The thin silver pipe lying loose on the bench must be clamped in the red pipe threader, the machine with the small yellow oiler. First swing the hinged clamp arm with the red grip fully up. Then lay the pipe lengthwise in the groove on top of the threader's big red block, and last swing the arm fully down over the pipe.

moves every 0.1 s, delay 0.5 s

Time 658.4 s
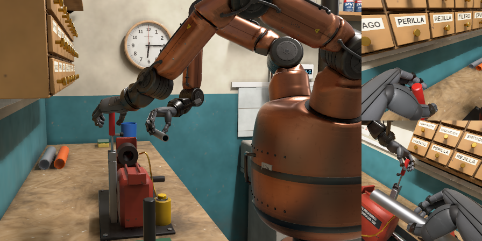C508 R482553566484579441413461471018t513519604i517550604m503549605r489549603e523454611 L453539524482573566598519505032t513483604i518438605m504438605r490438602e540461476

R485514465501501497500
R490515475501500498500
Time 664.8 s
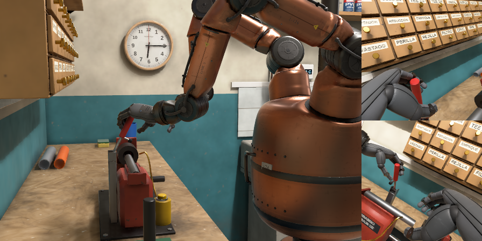C508 R489548568475580446412458479044t513511604i517567605m503567606r489568602e525449608 L470544527456567559584553502033t513483604i518438605m504437605r490434602e539459481

L504531500498501514500r500506499
L501525500498501511500
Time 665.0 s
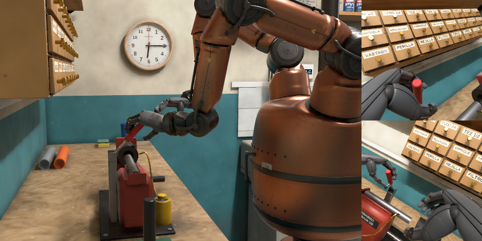C508 R493545573473580446412457480044t513511604i517567605m503567606r489568602e528446611 L474549528447563557577564500033t513483604i518438605m504437605r489434602e536465482

L500519501499500507500m500499500r500505500
L499516502499500502500m500502499
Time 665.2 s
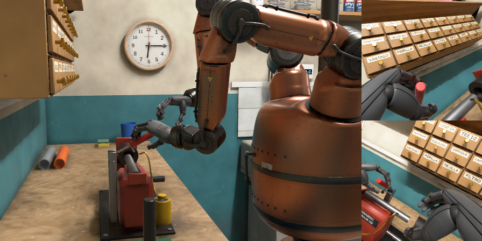C508 R494544574473579446413456480044t513511604i517567605m503567606r489568602e530445613 L477556528439557555567574498033t513483604i518438605m503438605r489436602e534475482

Lm500506499r500512499
L498507501501501496500m500509499
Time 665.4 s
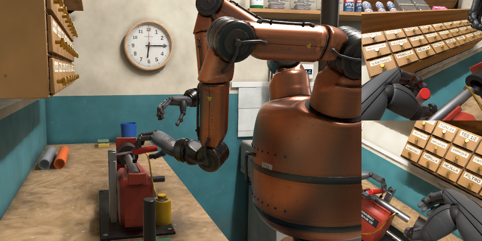C508 R494544574473579446413456479044t513511604i517567605m503567606r489568602e530445613 L478563528433551554558581496032t512483604i518438605m503439605r489438602e532486483

L500502501502501493500m500510498r500516498
L505495497502501491500m500511498r500517498
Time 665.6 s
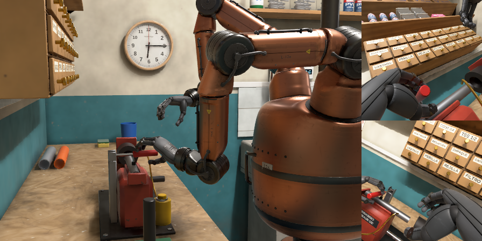C508 R494544574473579446413456479044t513511604i517567605m503567606r489568602e530445613 L479565528428545553549587494034t513483604i518438605m503435606r490432602e531493484

L513487491502501491500m499511498r500518497
L522481484m499510498r501515497e504471488
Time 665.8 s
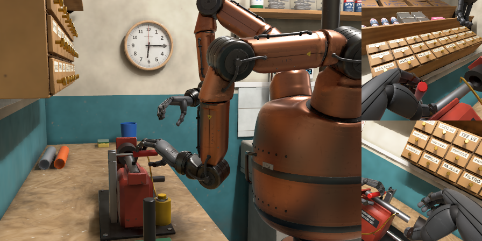C508 R495544574473579446413456479044t513511604i517567605m503567606r489568602e530445613 L479566528426543552547588494036t513483604i518438605m504431606r489429603e531497484

L529476478501501497500m500506498r500502500e506470486
L527473479502501494500m500497500r500493502
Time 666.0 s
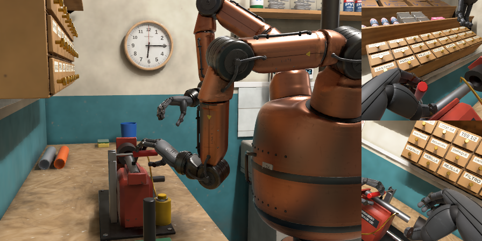C508 R494544574473579446413456479044t513511604i517567605m503567606r489568602e530445613 L479566528427543552548588494035t513483604i518438605m504432606r489430603e531497484

L521472483503501488500m500494501r500491502
R500500501 L516472486504501485500r500493501
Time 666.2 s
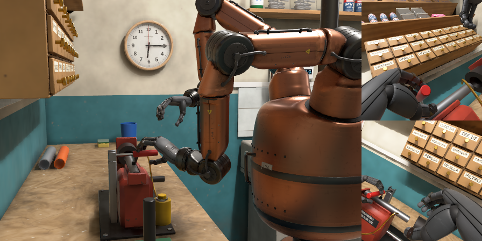C508 R494544574473579446413456479044t513511604i517567605m503567606r489568602e530445613 L480564527429547553552585495033t513483604i518438605m504437606r489438602e531493483

L515472487504500484500
L515473488503500485500
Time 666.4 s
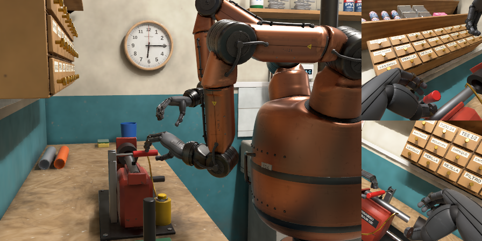C508 R494544574473579446413456479044t513511604i517567605m503567606r489568602e530445613 L485559523431549553555583495030t513483604i518438605m503444604r490448600e532487481

L513476489503500487500
L510481492503500490500
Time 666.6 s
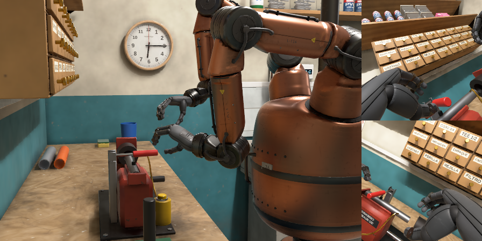C508 R494544574473579446413456479044t513511604i517567605m503567606r489568602e530445613 L491554518434552554560580496030t513483604i518438605m503442604r489443602e534480477

L507487495502501493500
L504493497501501496500
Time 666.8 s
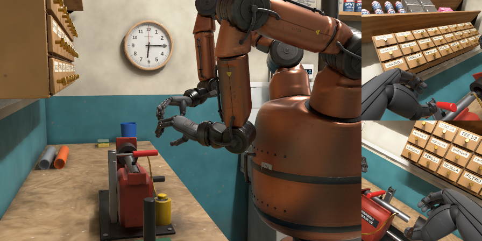C508 R494544574473579446413456479044t513511604i517567605m503567606r489568602e530445613 L495548515441558556569572498032t513483604i518438605m503439605r489439602e537470474

L501497498500500498500
hold
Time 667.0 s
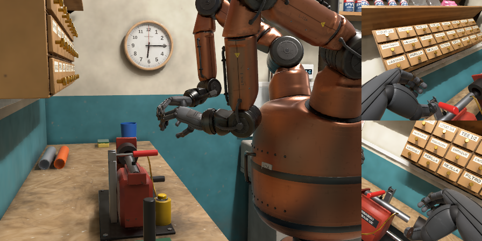C508 R494544574473579446413456479044t513511604i517567605m503567606r489568602e530445613 L498542513447563557576564500032t513483604i518438605m503438605r489438602e542459472

hold
hold
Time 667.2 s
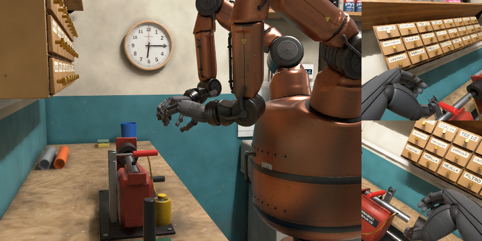C508 R494544574473579446413456479044t513511604i517567605m503567606r489568602e530445613 L500539512450564558580560502032t513483604i518438605m503438605r489438602e547452471

hold
hold
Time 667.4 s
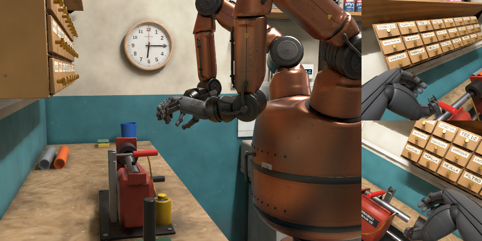C508 R494544574473579446413456479044t513511604i517567605m503567606r489568602e530445613 L501538511453566559582557502032t513483604i518438605m503438605r489438602e549449471

L499500500
hold
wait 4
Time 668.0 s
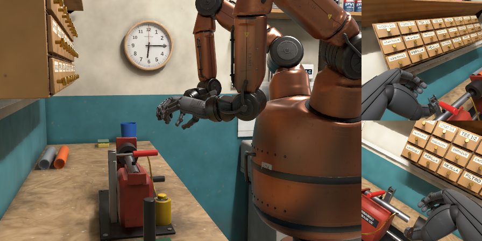C508 R494544574473579446413456479044t513511604i517567605m503567606r489568602e530445613 L501538511453566559582557502032t513483604i518438605m503438605r489438602e549449471

hold
hold
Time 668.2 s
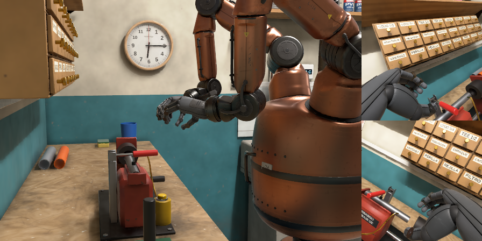C508 R494544574473579446413456479044t513511604i517567605m503567606r489568602e530445613 L500538511453566559582557502032t513483604i518438605m503438605r489438602e549449471

hold
hold
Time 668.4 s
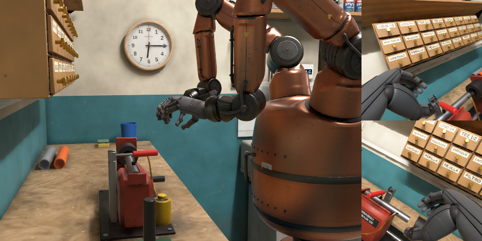C508 R494544574473579446413456479044t513511604i517567605m503567606r489568602e530445613 L500538511453566559582557502032t513483604i518438605m503438605r489438602e549449471

hold
hold
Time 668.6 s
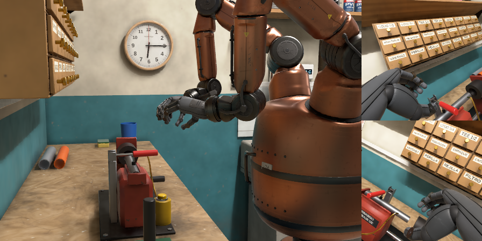C508 R494544574473579446413456479044t513511604i517567605m503567606r489568602e530445613 L500538511453566559582557502032t513483604i518438605m503438605r489438602e549449471

hold
hold
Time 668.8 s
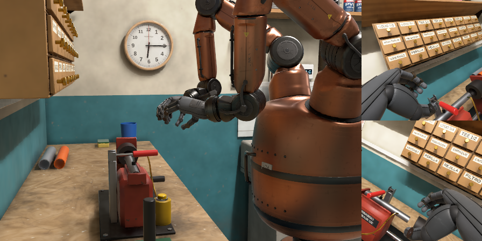C508 R494544574473579446413456479044t513511604i517567605m503567606r489568602e530445613 L500538511453566559582557502032t513483604i518438605m503438605r489438602e549449471

done
